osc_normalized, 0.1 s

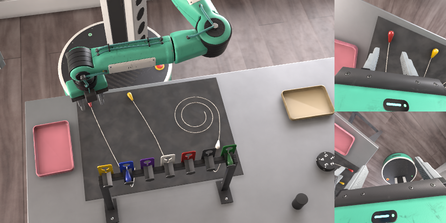R 626 37 216, 0 0 -100, 0 -100 0, 110. L 536 315 48, -1 -1 -100, -77 64 0, 50. Camera 1053 848 1225, -44 -23 -87, -48 88 1

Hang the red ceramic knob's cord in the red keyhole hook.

[0.000, 0.000, 0.000, 0.000, 0.000, 0.000, -1.00, -0.003, -0.021, -0.042, 0.000, 0.001, 0.006, 0.49]
